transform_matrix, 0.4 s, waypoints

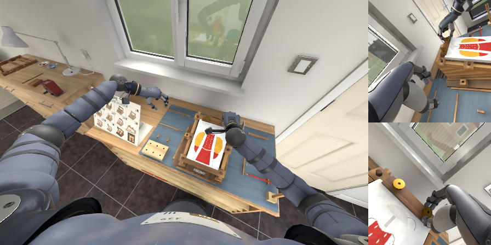R 561 -173 1023, 41 -12 -90, 91 -4 42, 20, tips 14 29 124, 24 63 125, 6 65 125, -10 43 56, -22 42 50. L 589 186 1086, 9 -25 -96, -32 91 -26, 40, tips 15 -19 125, 24 -74 126, 6 -75 125, -10 -40 66, -21 -39 59. Base. Head 6 52. Camera 125 8 1558, 61 6 -79, 11 -99 0
right matrix: 0.088 0.909 0.408 0.561 0.992 -0.041 -0.122 -0.173 -0.094 0.415 -0.905 1.023; gripper: 0.020; thumb: 0.014 0.029 0.124; index: 0.024 0.063 0.125; middle: 0.006 0.065 0.125; ring: -0.010 0.043 0.056; little: -0.022 0.042 0.050
left matrix: -0.944 -0.316 0.093 0.589 -0.329 0.911 -0.247 0.186 -0.007 -0.264 -0.964 1.086; gripper: 0.040; thumb: 0.015 -0.019 0.125; index: 0.024 -0.074 0.126; middle: 0.006 -0.075 0.125; ring: -0.010 -0.040 0.066; little: -0.021 -0.039 0.059
base: 0.000 0.000 0.000
head: 0.105 0.909

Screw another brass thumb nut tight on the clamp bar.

right matrix: -0.257 0.877 0.406 0.560 0.937 0.329 -0.118 -0.172 -0.237 0.350 -0.906 1.025; gripper: 0.030; thumb: 0.013 0.022 0.124; index: 0.024 0.070 0.125; middle: 0.006 0.071 0.125; ring: -0.010 0.042 0.057; little: -0.021 0.041 0.051
left matrix: -0.944 -0.316 0.093 0.589 -0.329 0.911 -0.247 0.186 -0.007 -0.264 -0.965 1.087; thumb: 0.016 -0.019 0.124
